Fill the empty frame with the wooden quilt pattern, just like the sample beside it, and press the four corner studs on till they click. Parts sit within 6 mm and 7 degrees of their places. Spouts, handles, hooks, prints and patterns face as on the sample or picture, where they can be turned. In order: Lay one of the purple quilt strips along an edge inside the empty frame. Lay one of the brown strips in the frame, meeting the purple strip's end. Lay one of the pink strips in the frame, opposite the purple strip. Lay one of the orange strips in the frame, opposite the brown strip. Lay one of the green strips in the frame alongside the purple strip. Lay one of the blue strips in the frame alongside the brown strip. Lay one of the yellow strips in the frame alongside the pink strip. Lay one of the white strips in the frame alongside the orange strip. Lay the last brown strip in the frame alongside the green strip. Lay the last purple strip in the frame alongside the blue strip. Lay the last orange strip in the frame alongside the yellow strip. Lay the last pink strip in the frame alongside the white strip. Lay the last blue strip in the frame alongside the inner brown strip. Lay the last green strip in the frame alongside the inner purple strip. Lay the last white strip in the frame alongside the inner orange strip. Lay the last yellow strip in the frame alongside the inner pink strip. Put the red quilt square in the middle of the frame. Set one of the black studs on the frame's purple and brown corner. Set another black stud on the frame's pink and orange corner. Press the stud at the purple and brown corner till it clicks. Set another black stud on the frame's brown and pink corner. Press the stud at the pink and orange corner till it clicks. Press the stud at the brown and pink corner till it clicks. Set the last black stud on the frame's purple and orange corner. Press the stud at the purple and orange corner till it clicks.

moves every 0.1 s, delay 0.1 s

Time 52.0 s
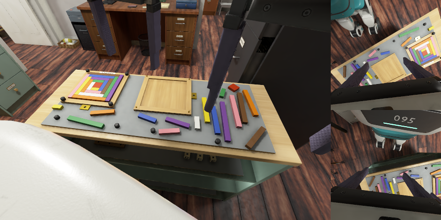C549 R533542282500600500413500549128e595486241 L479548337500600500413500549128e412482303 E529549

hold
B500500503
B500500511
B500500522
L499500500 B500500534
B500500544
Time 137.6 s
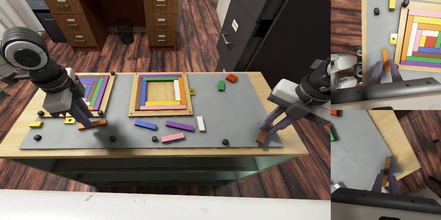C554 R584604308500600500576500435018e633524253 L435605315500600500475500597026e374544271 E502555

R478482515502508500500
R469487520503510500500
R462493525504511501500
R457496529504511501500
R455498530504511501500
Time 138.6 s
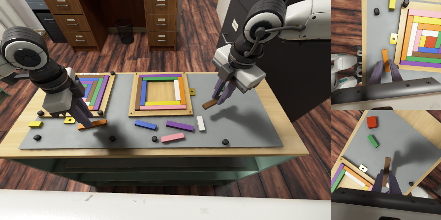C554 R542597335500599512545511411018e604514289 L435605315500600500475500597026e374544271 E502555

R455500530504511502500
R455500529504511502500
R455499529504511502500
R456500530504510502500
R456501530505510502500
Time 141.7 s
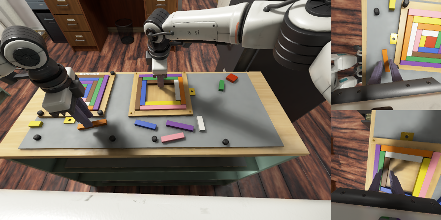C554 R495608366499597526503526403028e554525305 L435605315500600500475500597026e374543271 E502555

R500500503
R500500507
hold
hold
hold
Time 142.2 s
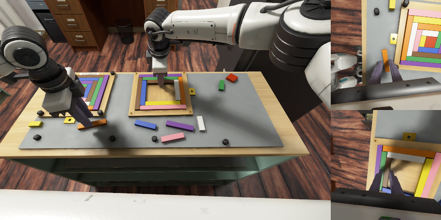C554 R495608368499597526503526403026e553526305 L435605315500600500475500597026e374543271 E502555

hold
R500499499
R500498498
R500496498
R500494499
R500490498500497499500
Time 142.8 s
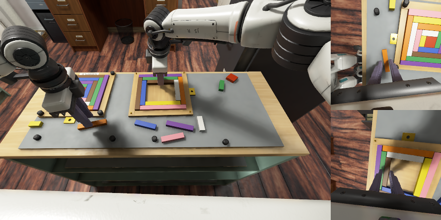C554 R495607367499597526503526403026e554525305 L435605315500600500475500597026e374543271 E502555

R501486496499492498500
R502486493499487496500
R503489491498484495500
R504494489498482495500
R504497488498482496500
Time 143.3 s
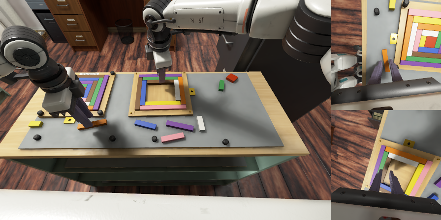C554 R496601363500597524528523407026e557521304 L435605315500600500475500597026e374543271 E502555

R504499488498482496500
R504500487498482496500
R504500487498482496500
R504500487499482496500
R504500487499481496500
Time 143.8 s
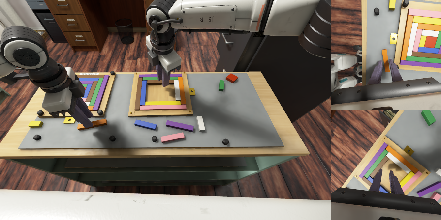C554 R498600356499598521560517422026e562519304 L435605315500600500475500597026e374543271 E502555

R505500488498482496500
R504500487498482496500
R504500487498482496500
R504500488498482497500
R504500488498482497500
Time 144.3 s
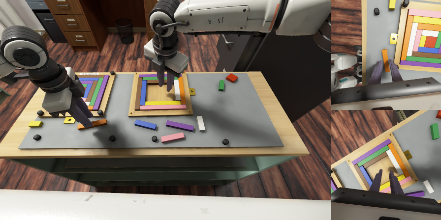C554 R501600349499598518584510447026e567518304 L435605315500600500475500597026e374543271 E502555

R504500487498481497500
R503500487498481497500
R504500487498482497500
R504500487498482497500
R504500487498482497500
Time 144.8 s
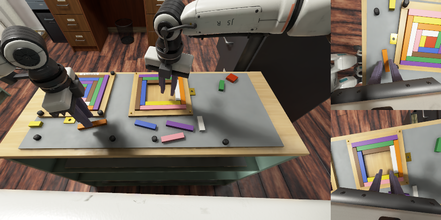C554 R503600342499599514598504479026e571518303 L435605315500600500475500597026e374543271 E502555

R504501487498482497500
R504501487498481498500
R504500487498481498500
R504500487498482498500
R504500488498482498500e506496498
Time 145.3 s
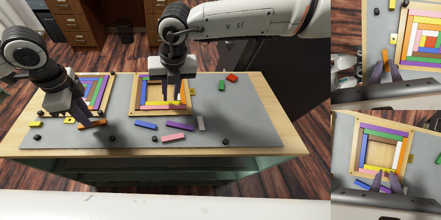C554 R505600335499599511599499514026e575518302 L435605315500600500475500597026e374543271 E502555

R504500487498481498500
R504500487498481498500
R504500487498482498500
R504500487498482498500
R504500488498482498500
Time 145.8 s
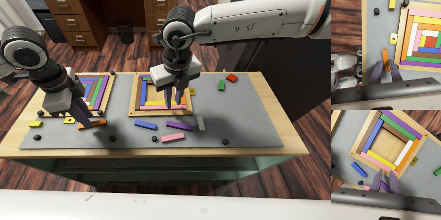C554 R507600328500600507588497548026e578517302 L435605315500600500475500597026e374543271 E502555

R504500488498481499500
R504500487498481499500
R504500487499482499500
R504500487498482499500
R504500487498481499500
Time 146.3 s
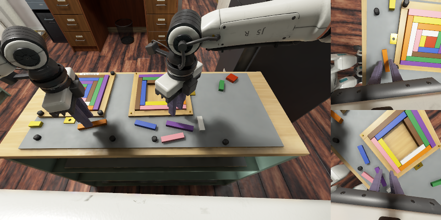C554 R510600321500600505565497576026e581517301 L435605315500600500475500597026e374543271 E502555

R504501487498481499500
R504503488498482499500
R504505489498482500500
R503506490498482500500
R502508493498484500500
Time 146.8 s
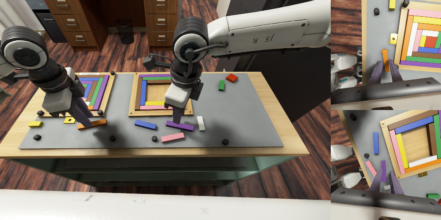C554 R512602315500600501535499594026e584519300 L435605315500600500475500597026e374543271 E502555

R501510495499488500500
R501507497500494500500
hold
hold
hold
R500507501
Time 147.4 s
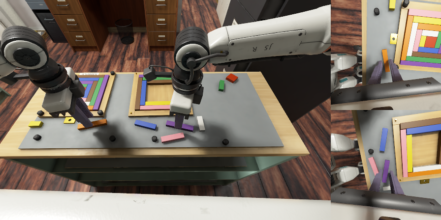C554 R512605313500600500524500597026e585521301 L435605315500600500475500597026e374543271 E502555

R500514501
R500514500e495505502
R500510500e497501501
R500505500500499500500
hold
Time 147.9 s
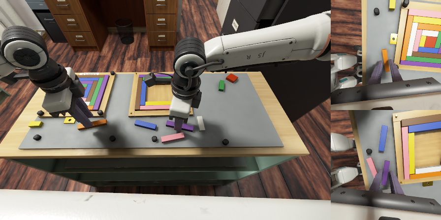C554 R512610314500600500524500597026e584523301 L435605315500600500475500597026e374544271 E502555

hold
hold
R500500500500500500474
hold
hold
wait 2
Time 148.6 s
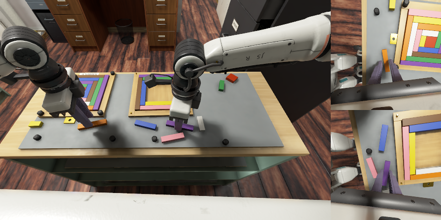C554 R512611314500600500524500597018e584523301 L435605315500600500475500597026e374544271 E502555

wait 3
R500489500
R500480500500501500500
R498477502500504501500
R495480506499508502500
R492485511499513503500
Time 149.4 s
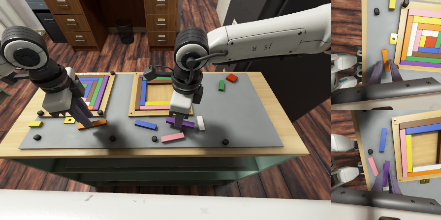C554 R511603314499600500528500596018e585519300 L435605315500600500475500597026e374544271 E502555

R489489515500516504500
R487493519499518504500
R485496522499519504500
R484499523499519505500
R484500522499519505500
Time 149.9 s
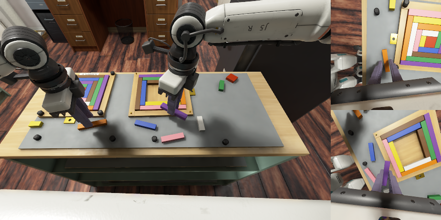C554 R505598324492600499557505582018e581520302 L435605315500600500475500597026e374543271 E502555

R485500522498519505500
R484500522498518505500
R484500522498518504500
R484500522497519504500
R484500523497519505500
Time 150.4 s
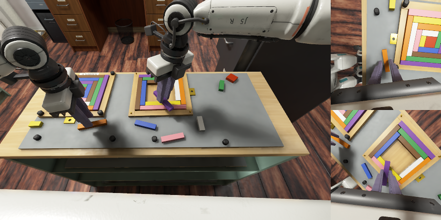C554 R496598336483599499581514557018e574523304 L435605315500600500475500597026e374544271 E502555

R484500523497518505500
R484501522496518505500
R485503521496518504500
R486505520496518504500
R488507517496518505500
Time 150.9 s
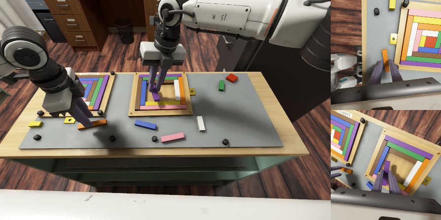C554 R487599348475597499594525525018e565528305 L435605315500600500475500597026e374543271 E502555

R492510513496515504500
R495511508497511503500
R497507504499506502500
R499502501
hold
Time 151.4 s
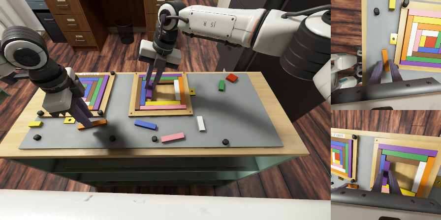C554 R484603353469595500595531503018e563531305 L435605315500600500475500597026e374543271 E502555

hold
hold
hold
R500503499497500499500 L500507500
R500506498494501500500 L501514501
R500505499 L500514501500501500500
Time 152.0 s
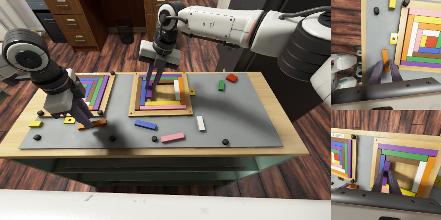C554 R484605352469595495595531501018e560533305 L435608315500600500475500597026e374545271 E502555

R500502503499500500500 L500509500
R499502502503500499500 L500504500500500500500
R498504500505500500500 L500502500
R500507499504500500500
R500509498
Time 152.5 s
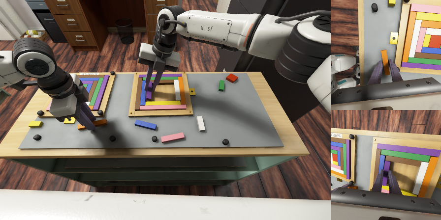C554 R484607353469595499595531502018e561533305 L435611315500600500476500597026e374545271 E502555

hold
R500502500
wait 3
R500500500500500500510 L500500500500500500474
R500500500500500500508
hold
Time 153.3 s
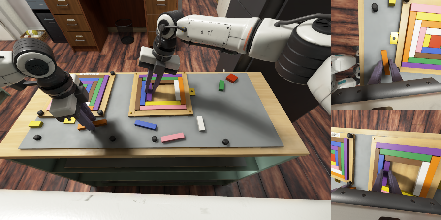C554 R484609352470595499595530502018e562534305 L435611315500600500476500597020e374545271 E502555

hold
hold
R496500500
R493500500
R494500499
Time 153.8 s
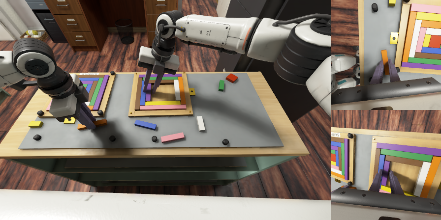C554 R482609353470595499595531502026e560534305 L435611315500600500476500597018e374545271 E502555

hold
hold
hold
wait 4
R501499500 L500490500
R503498500 L500481500
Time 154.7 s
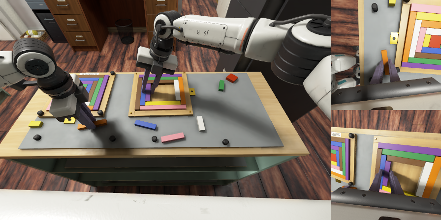C554 R482608352470595499595530503026e560534305 L435609315500600500476500597018e374545271 E502555

R503496500 L500486500
R501494499500499500500
R502489497501496500500 L500500500
R504484494502493499500
R508485490504488498500
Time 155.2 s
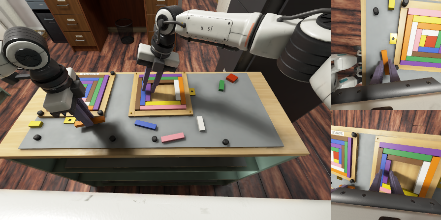C554 R483603351470595499595530508026e562531305 L435605315500600500476500597018e374544271 E502555

R510489485505483497500
R512494482505482496500e514487498
R513497479505482496500
R514499478504481497500
R515500478504481497500
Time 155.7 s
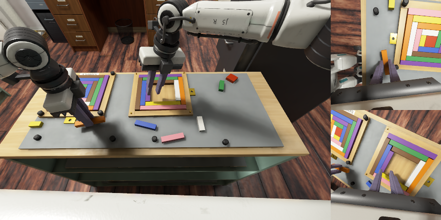C554 R490600341476597500588522542026e571525304 L435606315500600500476500597018e374544271 E502555

R515500478504481496500
R514500477504481496500 L501498500
R514500478503481497500 L506490503499501500500
R514500478503482497500 L513482506497502500500
R514500479503482496500 L523483511496502500500e519495528
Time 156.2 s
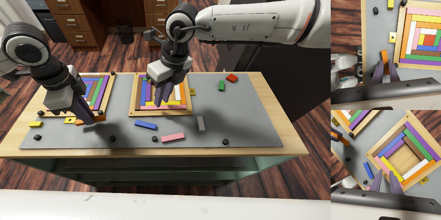C554 R498600329482598500569512572026e579523302 L438601316500600498477502597018e377543275 E502555

R515500479502481496500 L532488515495503500500
R515500478502481496500 L540492518494504500500
R514500478502481497500 L545496520494504499500
R514500478502481497500 L547498521495504499500
R514500478502481496500 L547500521495504499500e546495531
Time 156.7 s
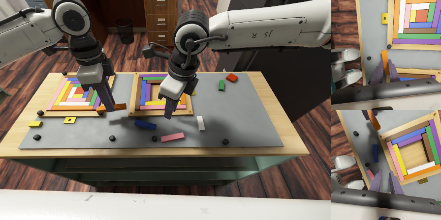C554 R505600317488599500539504592026e586520300 L460597326500599487484513598018e397543295 E502555

R515499478501481496500 L547500521495504499500e548488528
R514497478501481496500 L547500522496504499500e549490523
R514496478501481497500 L547502522496504499500e553495519
R514496479501481497500 L546503521495504498500
R513497480500481496500 L542506520495503498500
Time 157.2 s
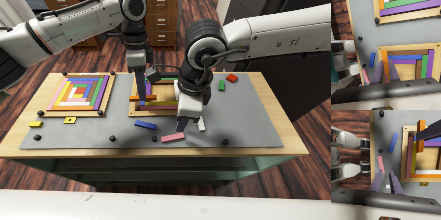C554 R513599305495600500504500600026e591518298 L485598337500597475492525597018e426539307 E502555

R510497483500482496500 L536509517496503499500
R507498488500485497500 L526513513497503499500
R505499492500488498500 L517514509498502499500
R503499496500493499500 L508510505499501499500
hold
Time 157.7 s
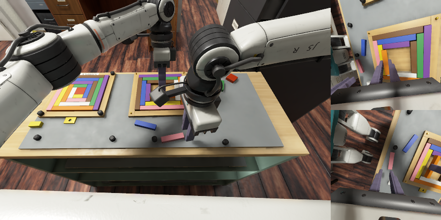C554 R517598299500600500478499598026e591517297 L498604343500595469497531595018e447541308 E502555

R500500500
hold
hold
hold
L500503500500500497500
L500505500500500494500
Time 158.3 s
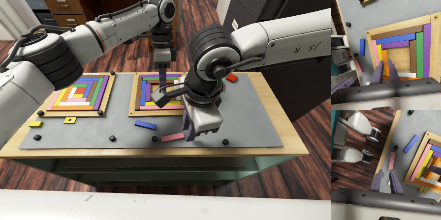C554 R517598299500600500478500598026e592517297 L498604343501595469497531595018e446541308 E502555

L498505500
L497503499
L499504499500500503500
L500507499500500505500
L502507499500500504500
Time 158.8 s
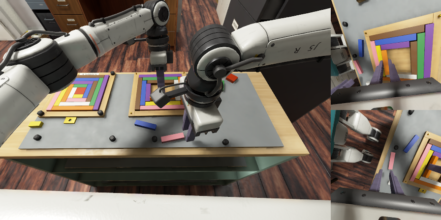C554 R517598299500600500479500598026e592517297 L497607343503595469498531595018e445543308 E502555

L502506500
L501504500
hold
hold
L500501500500500500510
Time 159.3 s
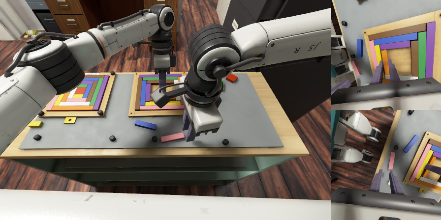C554 R517598299500600500479500598026e592517297 L498609343501595469497531595018e447543308 E502555

L500501500500500500508
hold
hold
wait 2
L500499498
L500499494
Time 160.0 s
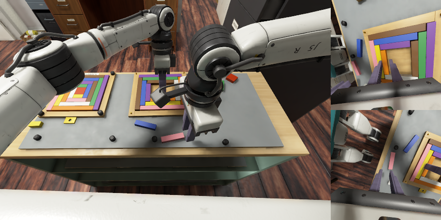C554 R517598299500600500478500598026e592517297 L498609343501595469497531595026e446544308 E502555

L500499493
L500500496
hold
hold
R498501500 L500499501
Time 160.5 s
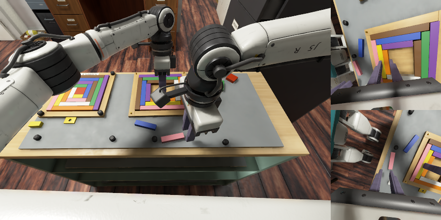C554 R517598299500600500479500598026e592517297 L498609341501595470497530595027e444544308 E502555

R496502501 L500498502
R494504502e491499503 L500497502
R492506502 L499495501500501500500
R490507503 L494489499501502499500
R488508503 L486485496503503499500
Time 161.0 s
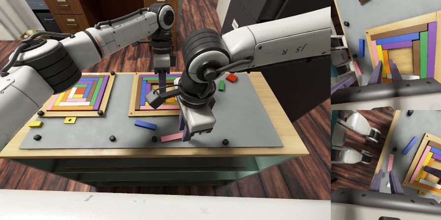C554 R514600300500600500479500598026e587518299 L497606341501595470498530595026e443543308 E502555

R487508503 L475486493506505499500e459494500
R488507503 L466490489507506498500e447495496
R490505503 L457495486507507498500
R491504503 L452498484508508499500
R493505501 L450498484508508499500
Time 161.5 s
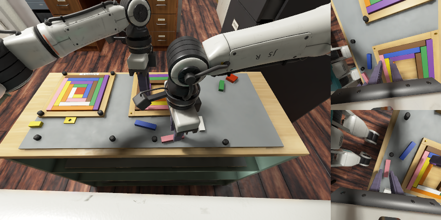C554 R508604302500600500479500598026e581520301 L477601335501599484510516598026e415541304 E502555

R495505501 L450496484507508500500
R498503501 L455494485507508500500
R500501500 L462493487507507500500
L472494491506506500500e472494480
L481497494504505500500e482493486
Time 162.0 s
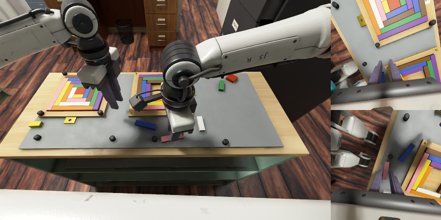C554 R506605302500600500479500598026e580521302 L455598328501600498524502597026e391540291 E502555

L491499498502503501500e491497493
hold
L500500500
hold
R500502500
